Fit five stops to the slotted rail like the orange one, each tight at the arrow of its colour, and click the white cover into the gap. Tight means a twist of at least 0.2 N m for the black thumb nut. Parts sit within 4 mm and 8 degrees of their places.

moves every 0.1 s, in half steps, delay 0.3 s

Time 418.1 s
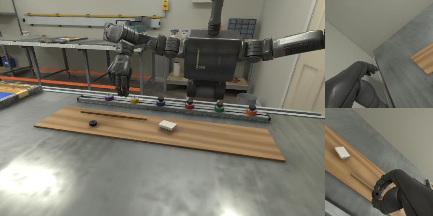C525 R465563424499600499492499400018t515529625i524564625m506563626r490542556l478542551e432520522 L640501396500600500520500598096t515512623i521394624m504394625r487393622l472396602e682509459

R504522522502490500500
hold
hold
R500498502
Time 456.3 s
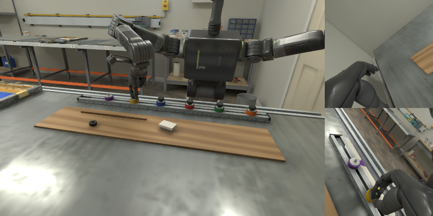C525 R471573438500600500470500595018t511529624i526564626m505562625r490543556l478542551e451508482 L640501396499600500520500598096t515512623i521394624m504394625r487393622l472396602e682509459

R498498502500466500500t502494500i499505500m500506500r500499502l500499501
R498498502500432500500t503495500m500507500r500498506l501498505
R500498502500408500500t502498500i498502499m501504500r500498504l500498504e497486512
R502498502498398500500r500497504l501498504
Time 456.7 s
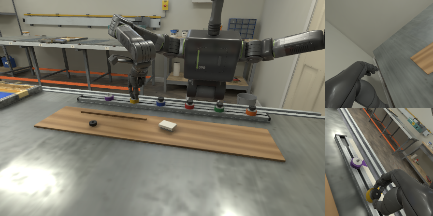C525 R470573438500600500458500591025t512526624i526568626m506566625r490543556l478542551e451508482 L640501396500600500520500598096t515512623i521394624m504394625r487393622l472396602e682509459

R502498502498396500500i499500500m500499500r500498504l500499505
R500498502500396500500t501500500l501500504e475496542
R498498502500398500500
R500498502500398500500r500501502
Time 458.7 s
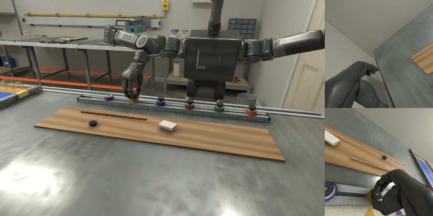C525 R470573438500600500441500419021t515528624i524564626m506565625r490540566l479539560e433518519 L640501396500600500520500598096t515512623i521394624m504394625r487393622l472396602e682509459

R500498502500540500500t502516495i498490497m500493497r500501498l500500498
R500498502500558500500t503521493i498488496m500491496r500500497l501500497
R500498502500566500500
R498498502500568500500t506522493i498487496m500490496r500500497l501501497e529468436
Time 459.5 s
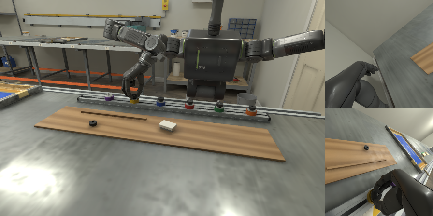C525 R470573438500600499405500470016t509530623i525561625m507563625r490540561l479540556e440510501 L640501396500600500520500598096t515512623i521394624m504394625r487393622l472396602e682509459

R500496502500570500500t517526490r500501497l500501498e533480455
R500496500500566500500t519525491i495485494l500501498e533470463
R500496500500552500500t521525491l500501498
R498496500500534498500t522525490r499501499
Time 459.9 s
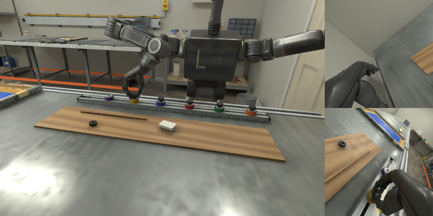C525 R470574438500600500402500518013t505533622i526561625m506562624r490540558l479540553e445508491 L640501396500600500520500598096t515512623i521394624m504394625r487393622l472396602e682510459

R498498502500526498500
R498498504502524500500
R498498504502524500500t514527489r500501499l500501499
R500498502500500500500
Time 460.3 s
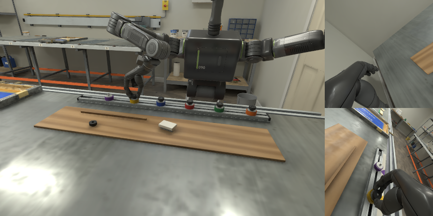C525 R470573438500600499410500544016t513531624i525561626m506563624r490542557l478541551e449506487 L640501396500600500520500598096t515512623i521394624m504394625r487393622l472396602e682509459

hold
hold
R498498500
hold
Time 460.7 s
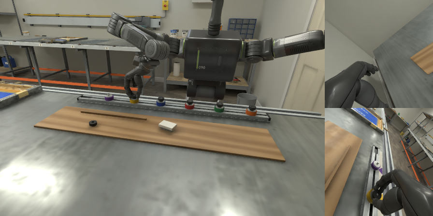C525 R470573438500600500412500547017t514530624i524562626m506563624r490542556l478542551e449506487 L640501396500600500520500598096t515512623i521394624m504394625r487393622l472396602e682509459

Rt513526490m499490496r500501500
R498498500500500500500t507513496i499492497m500495498
R498498500500496498500t500499500i500501500m501500500r500499500
R498498500500492498500m500501500r500499500
R498498500500490500500t501499500i499502500m500501500
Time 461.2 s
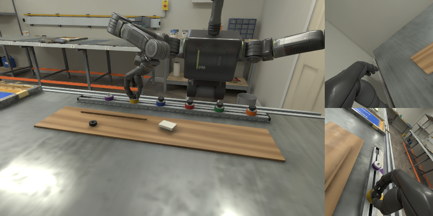C525 R470573438500600500412500547017t514530624i523563626m506563624r490543556l478542551e449506487 L640501396500600500520500598096t515512623i521394624m504394625r487393622l472396602e682509459

R498498502500490500500t501499500i500502500m500502500
R500498502498490500500t501497500i500503500m500503500
R500498502498470500500t501495500i500505500m500507500r500499502l500499501
R500498502500440500500t502496500r500499506l501498505
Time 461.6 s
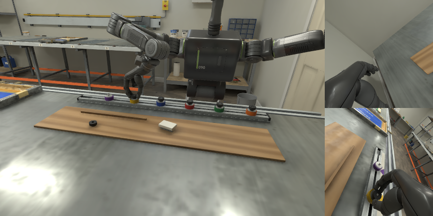C525 R470573438500600500409500542022t513528624i523565626m506565624r490542556l478542550e448506487 L640501396500600500520500598096t515512623i521394624m504394625r487393622l472396602e682509459

R498498502500418500500t501498500m500502500r500499505l501497505e473500546
R498498504500410500500t501500500l501498506
R500498504500408500500t500501500m500498500r500500502l500500503
R500500502500408500500m500499501r500500502l500500503
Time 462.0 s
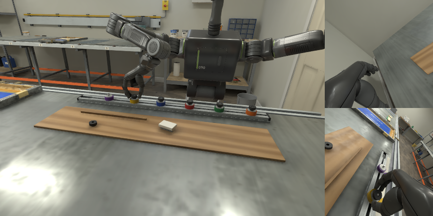C525 R470573438500600500401500514032t515523624i523570626m506571625r490541560l478540553e445506493 L640501396500600500520500598096t515512623i521394624m504394625r487393622l472396602e682509459

R500498502498432500500r500500502
R498498502498466500500r500500502
Rr500500502l501500501
Rr500500502
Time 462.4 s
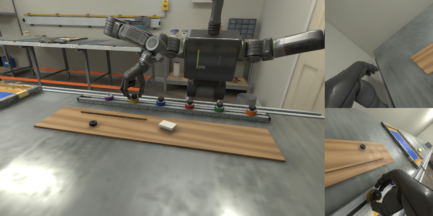C525 R470573438500600500412500453031t515524624i523570626m506570625r490541563l478539558e437511507 L640501396499600500520500598096t515512623i521394624m504394625r487393622l472396602e682509459

hold
Rt500503500i500495500m500496500
R500498502500504500500t500504500i500493500m500495500
R500498502500508500500m500495500e507490489
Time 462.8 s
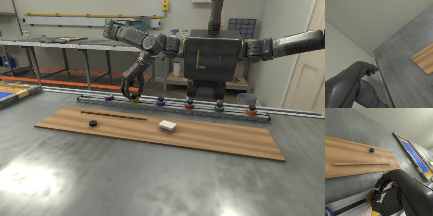C525 R470573438500600500416500446031t515524624i523570626m506569625r490541565l479539559e437512508 L640501396500600500520500598096t515512623i521394624m504394625r487393622l472396602e682509459

R500498502500510500500t500504500i500493499m500495500e509488487
R500498502500512500500t500499500i500493499m500495500
R500498502500514500500t500501500i500498500m500499500
R500498502500522500500t501512497i499494498m500495497r500500499l500500499
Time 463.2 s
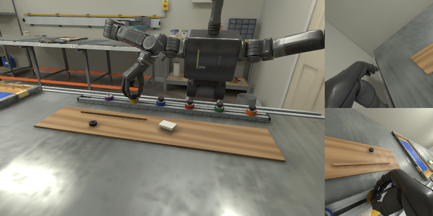C525 R470573438500600500414500449022t515527624i523564626m506565626r490541565l479539559e438510507 L640501396500600500520500598096t515512623i521394624m504394625r487393622l472396602e682509459

R500498502500538500500t503524493i498490496m500491495r500500497l500500497
R500498502500552500500t504529490i498486495m500487494
R500498502500560500500m499488495r500500497
R500498502500562500500t508528490i497485495m499487495r500500497l501501498e528486452
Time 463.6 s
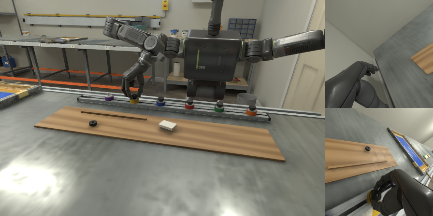C525 R470573438500600500408500461019t514527624i524562626m506562625r490541565l479539559e440509503 L640501396500600500520500598096t515512623i521394624m504394625r487393622l472396602e682509459

R498496502500562500500m499486494l501501498
R498496504500562500500t513528490i497487495r500500497l501501498
R498498504502562500500t514528489i498488495m499484493l500500498
R500498506502556498500i498490496r500501497l500500498
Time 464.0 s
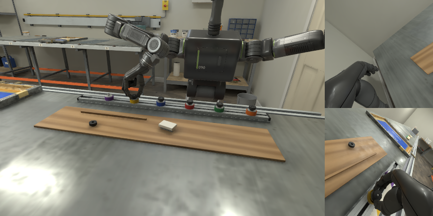C525 R470573437500600499400500501016t508529623i524559625m507563625r490541561l479540556e445506493 L640502396500600500520500598096t515512623i521394624m504394625r487393622l472396602e682510459

R501498508500536498500
R501498508500514500500t512527490m497481491l500501498
Rt510526490r499501498
hold
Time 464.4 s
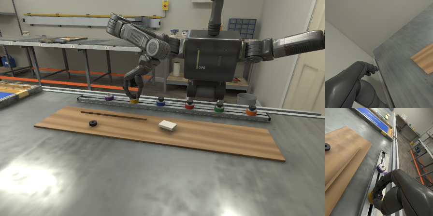C525 R470573437500600499408500540015t511531623i524557625m508565626r491541558l479540553e448507488 L640502396500600500520500598096t515512623i521394624m504394625r487393622l472396602e682510459

R500498502500500500500
hold
hold
hold
hold
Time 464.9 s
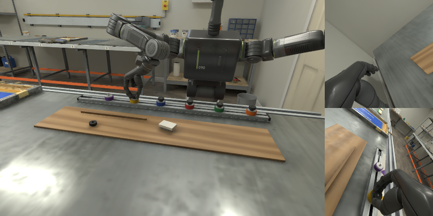C525 R470573437499600499409500542016t515530624i524558625m507564625r490542556l479541551e448507487 L640501396500600500520500598096t515512623i521394624m504394625r487393622l472396602e682510459

R500498502
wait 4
R500498502
hold
hold
R500498504500498500500t506520493i498492497m499486494r500501500l500501500
R500498506500494498500t502507498i499497499m499495498l500501500
R500498506500492498500t500499500i500501500m500501500r500499500l500499500
R500498506500490498500t500499500i500501500r500499500l500499500
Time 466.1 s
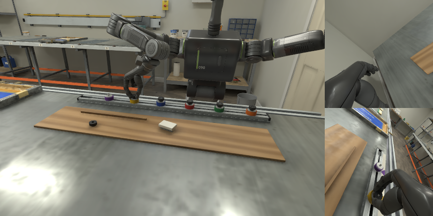C525 R470573437499600499409500542015t515530624i524558625m507564625r490542556l479541551e448507487 L640501396500600500520500598096t515512623i521394624m504394625r487393622l472396602e682510459

R502498506500490500500t500499500i500502500m500502500
R500498504500484500500t500498500i500502500m500502500
R500498502500452500500t500495500i500507500m500506500r500500501l501500501
R500498502500416500500i500509500m500504500r500499502l501498503
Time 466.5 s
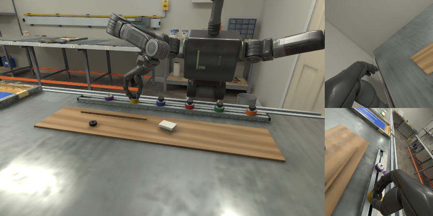C525 R470573437500600499407500536020t515528624i524560625m507566626r490542556l478541551e447507489 L640501396500600500520500598096t515512623i521394624m504394625r487393622l472396602e682510459

R500498504500396500500t500497501i499507500m500502500r500499506l501499505e461508569
R498498504500392500500r500499504
R498498502498390500500t500501500l500500502
R500498502498398500500r500500502l500500502
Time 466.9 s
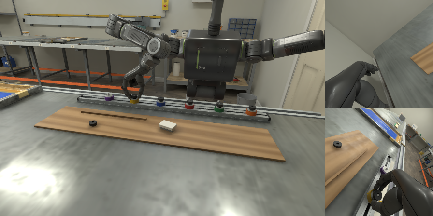C525 R470573438500600500400500496030t515524624i525568625m507571626r490541558l478540553e442508497 L640501396499600500520500598096t515512623i521394624m504394625r487393622l472396602e682509459

R500498502498434502500
R498496502498474500500r500500502
Rr500500502l500500502
Rr500500502
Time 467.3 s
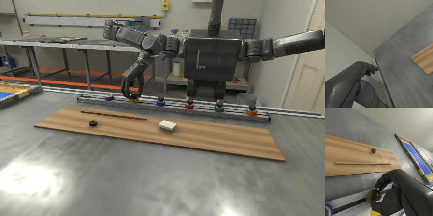C525 R470573438500600500428500431031t515524624i524570625m507570626r490540562l478539557e434515514 L640501396500600500520500598096t515512623i521394624m504394625r487393622l472396602e682509459

R500498502r500500502
R500498502500502500500t500504500i500495500m499494500r500500502l501500501
R502498502500506500500
R502500500500508500500t500504500i500495500m500494499
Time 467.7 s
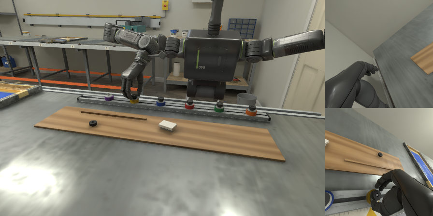C525 R470573438500600500432500427030t515524624i524570625m507570626r490540565l478539559e434516515 L640501396500600500520500598096t515512623i521394624m504394625r487393622l472396602e682509459

R500498500500510500500t500499500i500495500m500494500
R500498500500512500500i500495500m500494500e507486485
R500498502500516500500i500495500m500500499
R500498502500528500500i500494500m500501499
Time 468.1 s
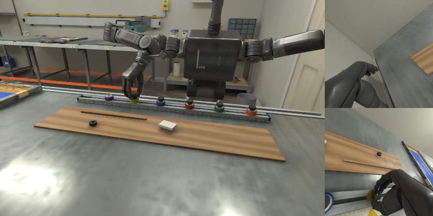C525 R470573438500600500428500431022t515526624i524564625m506564626r490540566l479539560e434515514 L640501396500600500520500598096t515512623i521394624m504394625r487393622l472396602e682509459

R500498502500546500500t500506499i500497499m500495498
R500498502500558500500t501514496i499494497m500490497r500500497l500500498
R500500502500562500500t501518495i498492496m499489496e530472442
R500498504500562500500t503519495i498491497m499487495r500500497l501500497
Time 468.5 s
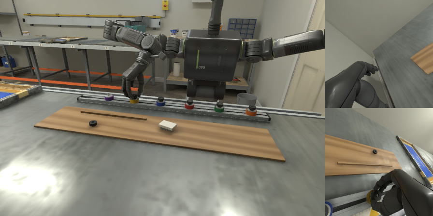C525 R470573438500600499415500447021t515525624i524560626m506563625r490540566l479539560e437512508 L640501396500600500520500598096t515512623i521394624m504394625r487393622l472396602e682509459

R500498504502562500500t505521494i498491497m499485494r500500497l501500497
R500498506502564500500t507524493i498491497m499483493r500500497
R500498504500564500500t510526491i498490496m499481491r500500497l500500498
R500498506500556500500r500500497l500500498
